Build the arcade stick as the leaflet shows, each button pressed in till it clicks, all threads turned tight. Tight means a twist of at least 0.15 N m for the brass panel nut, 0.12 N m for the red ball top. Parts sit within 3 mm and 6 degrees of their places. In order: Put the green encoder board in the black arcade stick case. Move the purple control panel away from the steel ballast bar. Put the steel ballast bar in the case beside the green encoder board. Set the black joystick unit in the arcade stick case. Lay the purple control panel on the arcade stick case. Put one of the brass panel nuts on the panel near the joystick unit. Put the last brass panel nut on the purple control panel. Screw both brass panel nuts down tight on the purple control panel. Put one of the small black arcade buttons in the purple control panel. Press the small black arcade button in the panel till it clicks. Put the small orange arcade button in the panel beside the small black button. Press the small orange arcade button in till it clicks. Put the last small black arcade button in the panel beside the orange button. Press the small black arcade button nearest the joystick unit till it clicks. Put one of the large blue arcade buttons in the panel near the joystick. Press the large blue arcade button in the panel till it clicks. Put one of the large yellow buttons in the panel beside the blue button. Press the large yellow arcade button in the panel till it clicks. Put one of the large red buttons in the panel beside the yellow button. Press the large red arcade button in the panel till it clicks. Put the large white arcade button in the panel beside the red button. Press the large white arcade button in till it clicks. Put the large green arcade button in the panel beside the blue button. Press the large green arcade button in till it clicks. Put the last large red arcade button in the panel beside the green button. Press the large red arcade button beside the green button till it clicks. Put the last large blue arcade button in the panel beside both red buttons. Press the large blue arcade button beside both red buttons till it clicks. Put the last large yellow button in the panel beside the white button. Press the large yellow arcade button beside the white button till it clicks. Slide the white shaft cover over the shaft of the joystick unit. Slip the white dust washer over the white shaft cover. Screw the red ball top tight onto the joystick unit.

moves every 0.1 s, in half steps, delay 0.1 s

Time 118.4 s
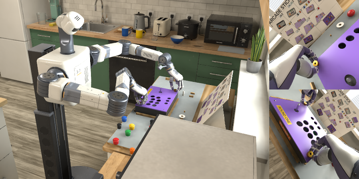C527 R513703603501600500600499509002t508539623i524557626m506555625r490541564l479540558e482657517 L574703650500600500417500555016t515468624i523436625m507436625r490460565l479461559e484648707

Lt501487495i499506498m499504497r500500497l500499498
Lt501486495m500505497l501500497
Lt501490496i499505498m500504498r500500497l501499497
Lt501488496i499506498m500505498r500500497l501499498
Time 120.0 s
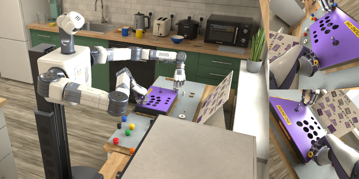C527 R514703603500600500600500509002t508538623i524556625m506555625r490541564l479540558e482657517 L576703651501600499521501598008t525463623i524436625m505445623r490458556l478458551e503653687

Lt487479491m501501499
Lt486479490
Lt488482492i499514496
L488496500t494492498i500506499
Lt500501500i500499500m500499500
Lt500503500i499497500m500497500
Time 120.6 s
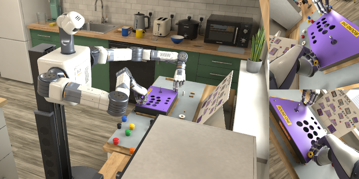C527 R514703603500600500600500509003t508538623i524556625m506555625r490541564l479540558e482657517 L575703651501600500525500597009t525464623i524435626m505445623r490457556l478458551e505652684

L490496500500500502500t499504500i499495500m500494501
L490496502500464502500t494508501i500494500m501487502r500501504l500501503
L492498502502418502500t490509501i501498500m501485502e435492584
L494498506502388500500t489508501i501501500m501491502r500503504l501502506
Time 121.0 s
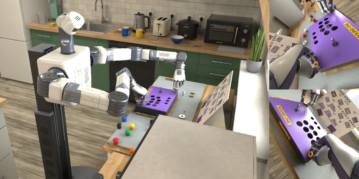C527 R513703602501600500600499509002t508538623i524557626m506555625r490541564l479540558e482657517 L574703650500600500512500599023t523471624i523430625m505436624r490458558l478459552e504653686

L496500504500384500500t494503500m501497501r500501505l500501503
L498500502498390498500t498500500i500501500r500501505l500500503
L500500500498400498500l500500502
L500500502498410498500
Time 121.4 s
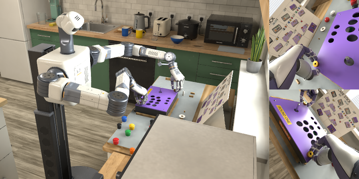C527 R513703603501600500600499509002t508539623i524557626m506555625r490541564l479540558e482657517 L574702650499600501449499586030t515476624i524432626m506431625r490460563l478460556e489650702

L500498502498438498500r500500502
L500498502498468498500l500500501
hold
hold
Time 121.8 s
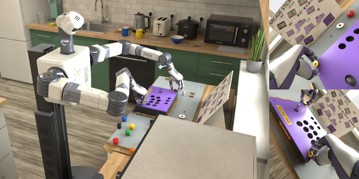C527 R513703603501600500600499509002t508539623i524557626m506555625r490541564l479540558e482657517 L574702650501600500417501556029t515475624i524431626m506431625r490460566l478460558e484648707

Ll501501501
hold
hold
L498502502
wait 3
L500502502t500492500i500509500m500508500
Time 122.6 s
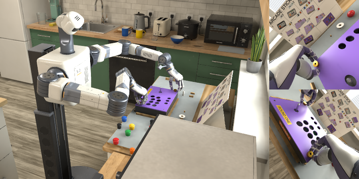C527 R513703603501600500600499509002t508539623i524557626m506555625r490541564l479540558e482657517 L574703650501600500417501556029t515475624i524431626m506431625r490460566l479461560e484648707

Lt500489500i500511500m500512500
Lt500498500i500502500m500501500
Lt501491497i499504498m500503498r500500498l500500499
Lt502481493i498509496m500508495r500500497l500500497
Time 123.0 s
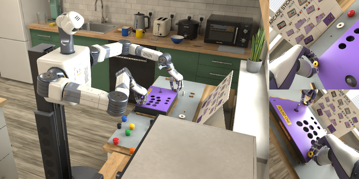C527 R513703603501600500600499509002t508539623i524557626m506555625r490541564l479540558e482657517 L574703650501600500417501556016t515469625i524438626m506438626r490460566l479461560e484648707

Lt502478492i498511496m499511495
Lt501484495i499509497m499507497r500500497l501500497
Li499509497m500508497r500500497
Ll501499498
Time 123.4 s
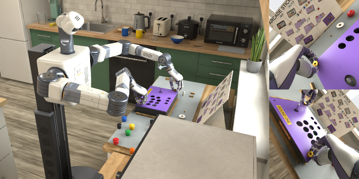C527 R513703603501600500600499509002t508539623i524557626m506555625r490541564l479540558e482657517 L574703650500600500417501556013t515467623i523439625m506438624r491460563l479461557e484648707

Lr499500497l500500498
hold
Lr500500497l500500498
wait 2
Lr500499498l500499499
hold
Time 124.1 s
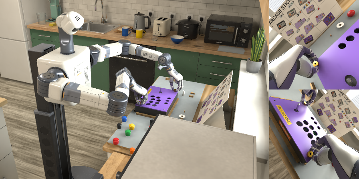C527 R513703603501600500600499509002t508539623i524557626m506555625r490541564l479540558e482657517 L574703650501600500417501556013t516467624i524439625m507438624r491460557l479460552e484648707

hold
L500498502502532500500r499499499l500499499
L500498502502562500500
L500498502500586500500
L498498502498590500500t498483494m499506497r500498499e545510463
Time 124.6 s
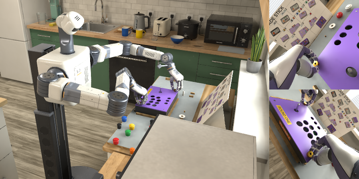C527 R513703603501600500600499509002t508539623i524557626m506555625r490541564l479540558e482657517 L574703651500600501433500575014t518467624i524438625m507439624r490459556l478459551e486649705

L498498500500594500500t497481493i498512496m499507497
L496498500500594500500t497479492i498514495m500507497
L496498500500596500500t497479491i498515495m500508497
L496498498500594500500t496478491
